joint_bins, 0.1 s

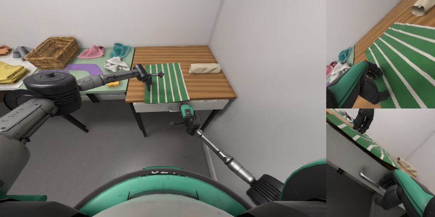R joints 7 21 -36 86 -39 -31 70, 511 -128 714, 43 2 -90, 90 3 43, 28, tips 15 25 124, 21 69 126, 4 68 125, -13 69 122, -27 71 110. L joints 76 17 -100 54 51 -42 58, 660 94 815, 1 0 -100, -100 2 -1, 46, tips 15 -16 124, 21 -77 126, 4 -77 126, -12 -77 122, -28 -79 109. Torso joints 305. Base. Head 0 52. Camera 102 0 1349, 57 0 -82, 0 -100 0

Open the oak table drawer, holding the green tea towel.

128 128 128 128 128 128 128 74 128 128 128 128 128 128 128 128 128 128 128 128 128 128 128 128 128 128 127 128 128 127 121 128 128 128 128 128 128 128 128 128 128 128 128 128 128 128 128 128 128 128 128 128
